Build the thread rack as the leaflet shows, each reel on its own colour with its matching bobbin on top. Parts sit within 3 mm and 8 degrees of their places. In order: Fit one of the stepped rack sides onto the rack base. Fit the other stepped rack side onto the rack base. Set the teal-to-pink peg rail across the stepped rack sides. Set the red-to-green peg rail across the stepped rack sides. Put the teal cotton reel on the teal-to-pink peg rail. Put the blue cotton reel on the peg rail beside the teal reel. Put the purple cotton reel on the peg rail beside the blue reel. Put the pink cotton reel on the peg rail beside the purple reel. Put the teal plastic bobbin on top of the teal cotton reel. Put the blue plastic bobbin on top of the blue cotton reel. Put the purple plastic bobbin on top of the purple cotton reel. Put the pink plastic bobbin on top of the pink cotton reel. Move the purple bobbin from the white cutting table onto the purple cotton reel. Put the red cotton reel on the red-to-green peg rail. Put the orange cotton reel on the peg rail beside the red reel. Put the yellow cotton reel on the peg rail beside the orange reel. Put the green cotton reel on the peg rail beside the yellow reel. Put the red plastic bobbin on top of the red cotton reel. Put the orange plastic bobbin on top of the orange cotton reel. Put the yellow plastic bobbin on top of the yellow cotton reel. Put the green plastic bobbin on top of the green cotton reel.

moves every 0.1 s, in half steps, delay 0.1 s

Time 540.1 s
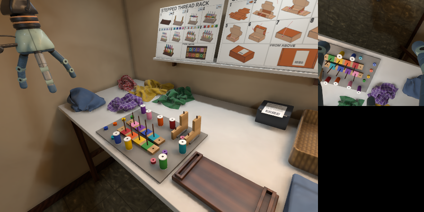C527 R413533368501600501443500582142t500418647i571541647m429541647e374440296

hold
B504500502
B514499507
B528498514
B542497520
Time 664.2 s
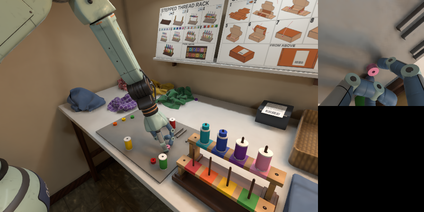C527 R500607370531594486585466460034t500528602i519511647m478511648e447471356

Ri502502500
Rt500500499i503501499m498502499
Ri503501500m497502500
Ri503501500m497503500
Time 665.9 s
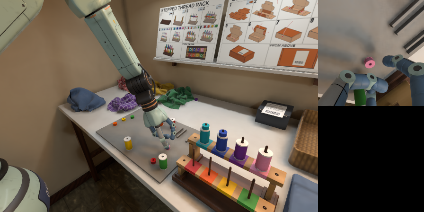C527 R500602370531594486585466460027t500496637i527515647m474515647e445468355

Rt500486504
hold
hold
Rt500498500
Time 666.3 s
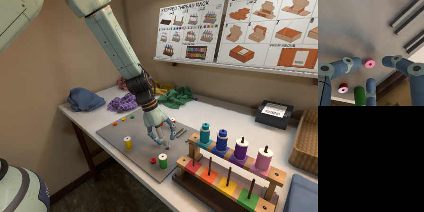C527 R500602370531594486585466460043t500472646i526515647m474515647e445468355

hold
hold
hold
R503500499501484503500t500501500i498499499m502499499
R503500497503468508500t500504499i494496498m506497498
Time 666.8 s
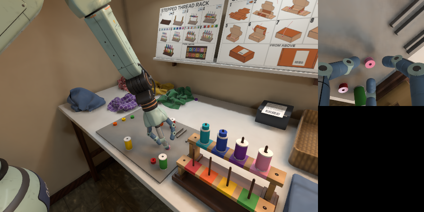C527 R500602370531594486586466461044t500470646i526515647m474515647e445468355

R503500497504464511500t500501500i498499500m502499500
R503498497502464510500t500503499i495497499m505497499
R503498499502464510500t500500501i500500501m500500501
R501500498502464510500t500504499i496497498m504497498
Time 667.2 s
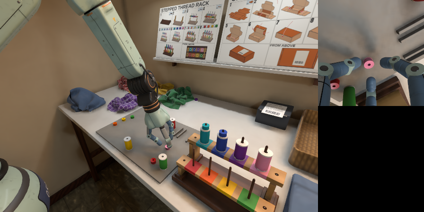C527 R500602370526597497596474488034t500473646i521512646m479512646e446466351

R501502498500462511500t500500501i500500501m500500501
R503500497500462511500t500503499i495497499m505497499
R503500499500462511500t500500501i500500501m500500501
R503500499498462510500t500500501i502502501m498502501
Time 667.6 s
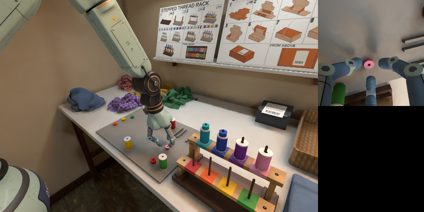C527 R501602370519598503597481515029t500475646i519511645m481511645e448467348

R501500498498462510500t500499501
R503500499498462510500i503502501m497502501
R503500499496462509500
R503500499496464509500
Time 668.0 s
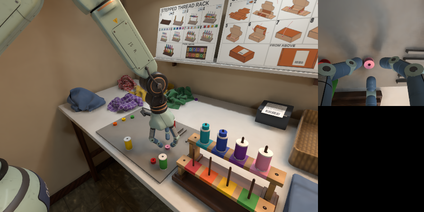C527 R501602369511599504590488542035t500474647i522513647m478513647e450468347

R503500499496464509500
R503500499494462508500
R503500499492462507500
R503500499494466508500
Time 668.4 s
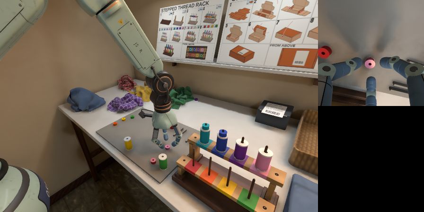C527 R501602369504600502576496565035t500474647i522513647m478513647e452470347

R503500499496478505500
hold
hold
hold
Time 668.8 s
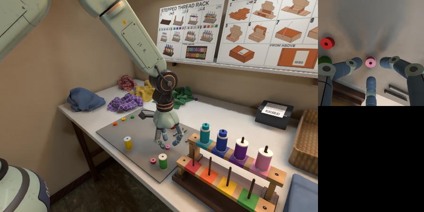C527 R502602369502600500569499573035t500474647i522513647m478513647e452471347

R498512499t500505500i495497500m504497500
R498524499501502503500
R500524500t500505500m505497500
R502516501500500500500t500506500i495497500m505497500
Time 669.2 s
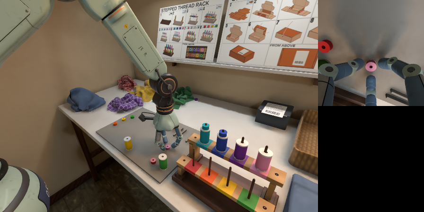C527 R501605369501600500570499572027t500478647i519511647m481511647e454472348

R500508500t500505500i495497500m505497500
Rt500505500i495497500m505497500
Rt500505500i495497500m505497500
R500496500t500502499i497498499m503499499
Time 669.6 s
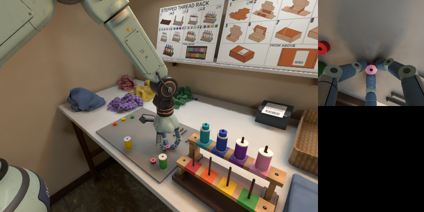C527 R501606369501600500569499572017t500484647i515508648m485508648e454474348

R500480500t500505497i493496496m507496496
R503456499t500508495i489494493m511494493
R507430494t500509496i488493493m512493493
R513412486i489494494
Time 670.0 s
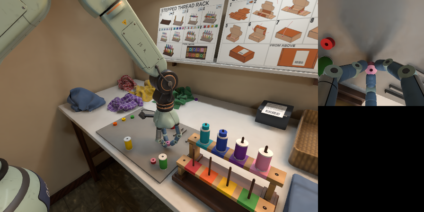C527 R502597369501600500569499572015t500485646i514508647m486508647e451468346

R523404478m511494494
R531408470
R539414463
R546422457
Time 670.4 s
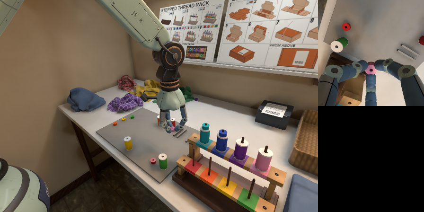C527 R507579363501600500569499572015t500485646i514507647m486508646e446461341

R551428451
R557430447
R559438443
R562442440
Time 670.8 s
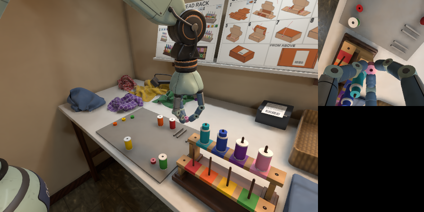C527 R520562351501600500569499572015t500485646i514507647m486508646e446458332

R566452437
R568462436
R573474430
R573484430
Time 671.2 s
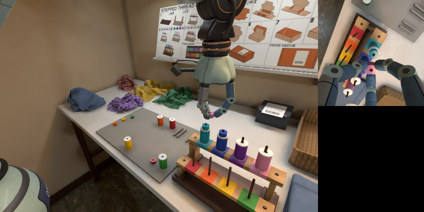C527 R535553337501600500569500572015t500485646i514507647m486508646e453463326

R573496430
R571506431
R568516432
R559524441
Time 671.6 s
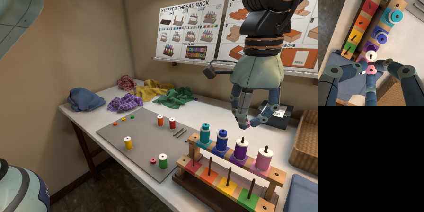C527 R551554322500600500569500572015t500485646i514507647m486508646e465476319

R539528463t500508496i488495494
R522530481
R507520494
hold
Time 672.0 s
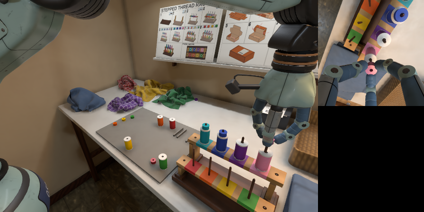C527 R556559316501600500569500572015t500485646i513508647m486508647e470483316

hold
hold
hold
R500504500
R500508500501500498500
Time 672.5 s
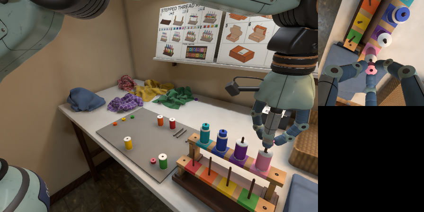C527 R556559316501600500569500572015t500485646i513508647m486508647e470483316

R498512499
R498512499
R500512500
R500514500
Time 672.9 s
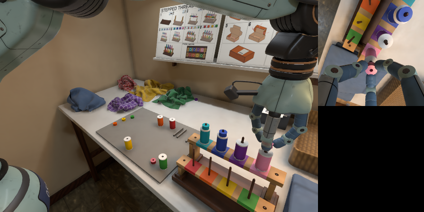C527 R556562316502600500569499572015t500485646i513508647m486508647e470483316

R500516500
R500514500
R500510500
R500506500
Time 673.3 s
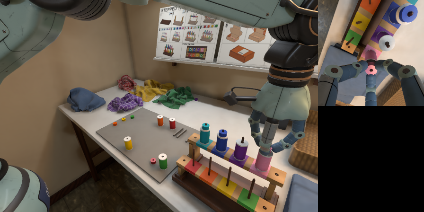C527 R556565316502600500569499572015t500485646i513508647m486508647e470484317

hold
R500502500
hold
hold
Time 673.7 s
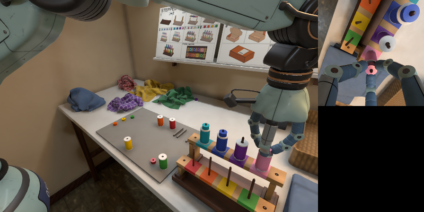C527 R556565316502600500569499572015t500485646i513508647m486508646e471484317

R500500500t500504498i494497497m506497497
R502500501500502500500t500500501i499500500m501500500
R502498501t500498500i502501500m498501500
R502494501t500496500i504502500m497502500
R500474500t500490499i509505499m492505499
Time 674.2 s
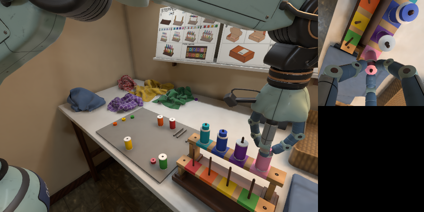C527 R556565316502600500570499571019t500483647i515509647m484509647e471484317

R499450502t500490500
R489434510t500494500i506503500
R477434522i502501500
R459450543
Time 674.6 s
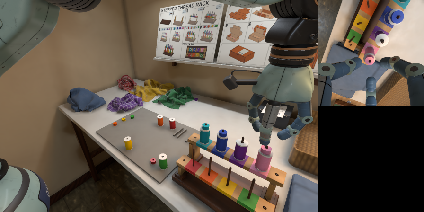C527 R554552319502600500570499571036t500474646i523513646m477513646e467478318

R443470562
R431486574
R430494574
R442498561
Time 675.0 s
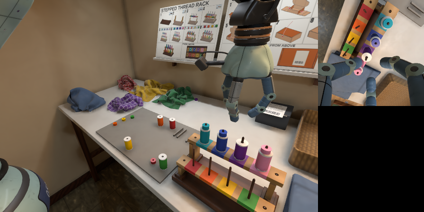C527 R540548333503600500570498571036t500474646i523513646m477513646e455464325

R458500545
R479502521
R493500506
hold
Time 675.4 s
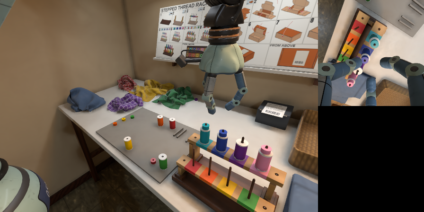C527 R534548339502600500570499571036t500474646i523513646m477513646e451461327

hold
Rt500504501
Rt500507498
Rt500510496
Rt500510495
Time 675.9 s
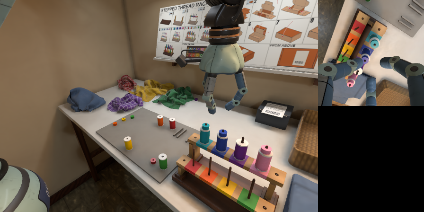C527 R534548339502600500570499571033t500479646i523513646m477513646e451461327

Rt500510495
Rt500510495
Rt500509494
Rt500509494
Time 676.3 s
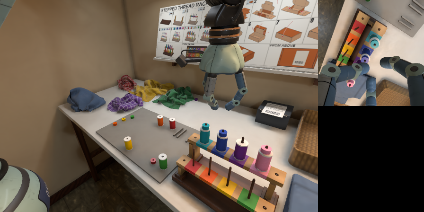C527 R534548339502600500570499571025t500491640i523513646m477513646e451461327

Rt500509493
Rt500508494
Rt500507495
Rt500506496
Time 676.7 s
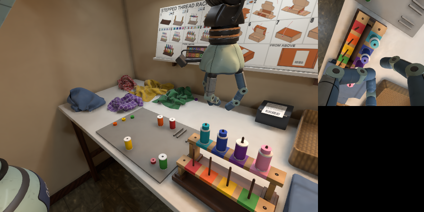C527 R534548339502600500570499571020t500502632i523513646m477513646e451461327

Rt500505497
Rt500506494 B504504500
Rt500506494 B510510500
Rt500506495 B518517500
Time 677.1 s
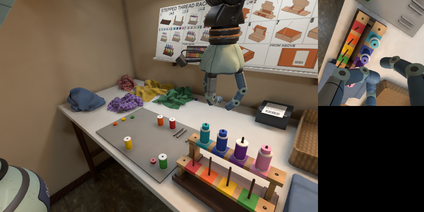C527 R534548340502600500570498571025t500509626i523513646m477513646e451461329

Rt500506495 B525524500
Rt500506495 B529529499
Rt500506494 B533532499
Rt500506494 B534533500
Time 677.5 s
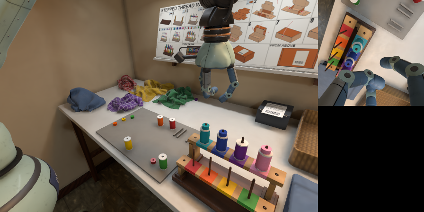C527 R534548355502600500570499571030t500517620i523513646m477513646e451461346

Rt500505494 B534533500
Rt500505494 B531531500
Rt500505494 B528527499
Rt500504494 B522521499
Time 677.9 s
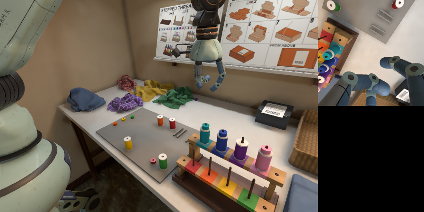C527 R534548375502600500570499571034t500523613i523513646m477513646e451461365

B515515500
Rt500502497 B508509500
Rt500501497
hold
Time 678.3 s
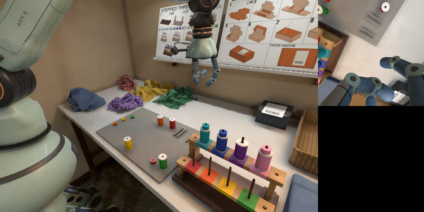C527 R534548384502600500570499571037t500527607i523513646m477513646e451461372

Rt500501498
Rt500501497
hold
hold
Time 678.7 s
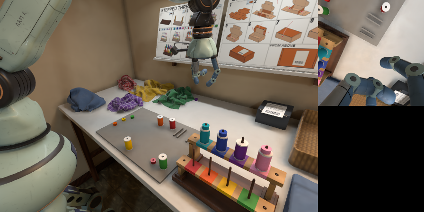C527 R534548383502600500570499571037t500528604i523513646m477513646e451461371

hold
hold
hold
hold
Ri498498501m502498501
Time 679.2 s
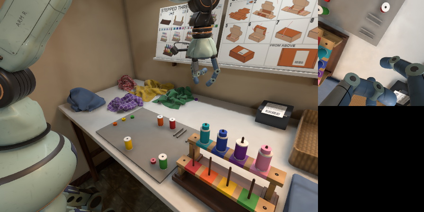C527 R534548383502600500570499571038t500528603i523513646m477513646e451461371

hold
Rt500500499i497499501
Ri497499500m503499500
Ri497499501m503499501
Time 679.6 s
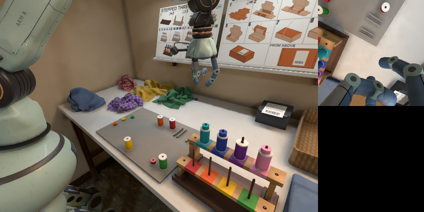C527 R534548383502600500570499571034t500528602i520512647m479512647e451461371

Rt500500501
Rt500500501i498498501m503499501
Ri497498500m503499500
Rt500500499i497498500m503498500
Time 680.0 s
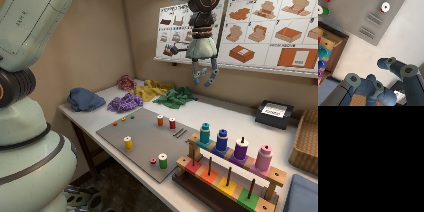C527 R534548383502600500570499571030t500528603i518510648m482511648e451461371

Ri496498500m503498500
Ri496498499m503498500
Rt500500501i496498499m504498500
R501502503t500500501i496498499m504497499
